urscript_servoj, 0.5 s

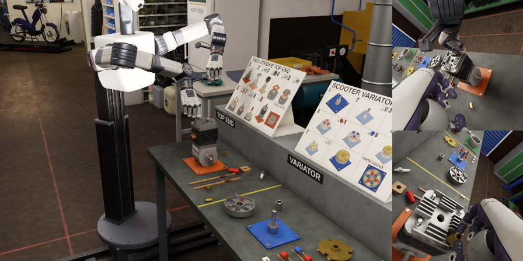R joints 105 31 -115 113 63 -88 124, 534 -150 215, 0 0 -100, 78 -62 0, 1, tips 16 35 106, 18 58 108, 7 44 64, -9 41 57, -21 41 52. L joints 119 48 -114 113 117 -45 -17, 480 97 323, 0 0 -100, -31 95 0, 15, tips 17 -26 106, 17 -68 107, 6 -43 74, -10 -40 66, -22 -40 59. Torso joints 804. Base. Camera 1370 -1501 787, -49 79 -36, 85 52 -1
servoj([1.8316, 0.5466, -2.0157, 1.9780, 1.0920, -1.5347, 2.1567]) # right
rq_move(252) # right
set_thumb([0.016, 0.035, 0.106]) # right
set_index([0.018, 0.058, 0.108]) # right
set_middle([0.007, 0.044, 0.064]) # right
set_ring([-0.009, 0.041, 0.057]) # right
set_little([-0.021, 0.041, 0.052]) # right
servoj([2.0732, 0.8329, -1.9944, 1.9732, 2.0392, -0.7869, -0.2925]) # left
rq_move(216) # left
set_thumb([0.017, -0.026, 0.106]) # left
set_index([0.017, -0.068, 0.107]) # left
set_middle([0.006, -0.043, 0.074]) # left
set_ring([-0.010, -0.040, 0.066]) # left
set_little([-0.022, -0.040, 0.059]) # left
set_torso([0.804])
set_base([0.000, 0.000, 0.0000])

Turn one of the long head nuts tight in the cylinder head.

servoj([1.7765, 0.4134, -1.9589, 1.7826, 1.3094, -1.7611, 2.5034]) # right
rq_move(255) # right
set_thumb([0.020, 0.050, 0.098]) # right
set_index([0.022, 0.043, 0.098]) # right
set_middle([0.007, 0.045, 0.062]) # right
set_ring([-0.010, 0.043, 0.056]) # right
servoj([2.0710, 0.8327, -1.9925, 1.9678, 2.0435, -0.7894, -0.2980]) # left
set_little([-0.021, -0.040, 0.059]) # left
set_torso([0.803])
set_base([0.000, 0.000, 0.0002])
